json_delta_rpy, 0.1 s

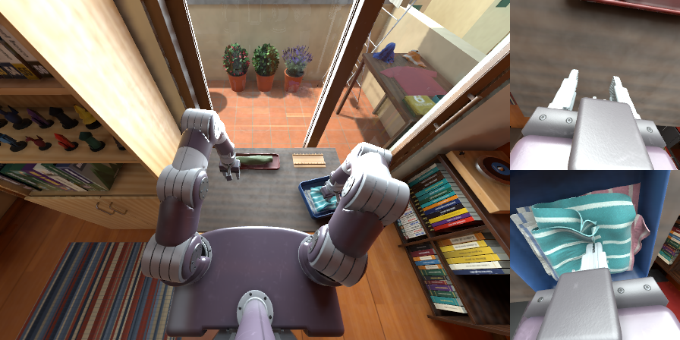R 382 -392 35, 2 -13 -99, 24 -96 13, 2. L 478 123 105, 0 0 -100, -8 -100 0, 55. Base. Head 0 57. Camera 13 -1 894, 54 0 -84, 0 -100 0

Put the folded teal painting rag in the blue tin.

{"right": {"position": {"x": 0.5, "y": -0.4, "z": 3.0}, "grip": 0.03}}
